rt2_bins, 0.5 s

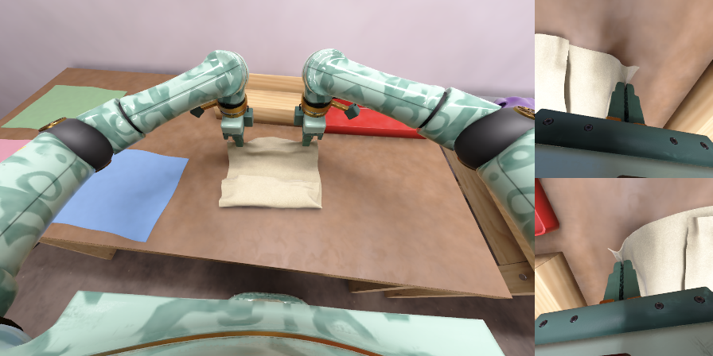R 568 -85 67, 8 -1 -100, -100 0 -8, 2. L 558 110 64, 7 1 -100, 100 2 7, 2. Base. Camera 169 4 481, 54 3 -84, 6 -100 0

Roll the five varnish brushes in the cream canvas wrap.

0 92 128 163 128 108 129 248 94 127 162 127 108 128 248 128 128 128
